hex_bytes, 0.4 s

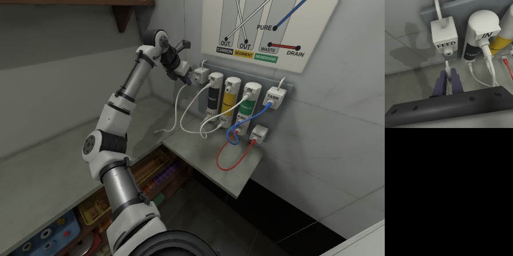R -23 259 618, 41 79 46, 76 -1 -65, 12. Base. Head -19 41. Camera 554, 0 66 75, 100 0 0

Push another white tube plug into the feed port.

81B820801806820804FFF800800800800800
